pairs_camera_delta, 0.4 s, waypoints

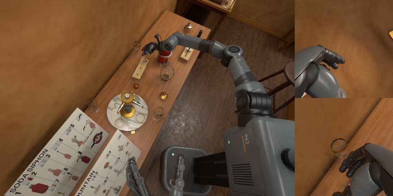R -23 -320 1087, -80 44 40, 2 -65 76, 40, tips 17 18 124, 26 75 124, 6 75 124, -13 40 67. L 22 153 370, -10 -93 36, 99 -4 15, 96, tips 17 13 122, 29 -106 123, 6 -107 125, -18 -107 121. Base. Camera 1012, 10 -43 -90

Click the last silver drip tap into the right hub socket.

R: position x=+41 y=+5 z=+50 rotation rx=+20.4 ry=+6.0 rz=-14.6 grip=+1 thumb thumb_x=+1 thumb_y=+0 thumb_z=+0 index index_x=+0 index_y=-1 index_z=+0 middle middle_x=+0 middle_y=+0 middle_z=+0 ring ring_x=+0 ring_y=+0 ring_z=+0 | L: position x=+0 y=+0 z=+0 | base forward=+0 left=+0 turn_left=+0.0
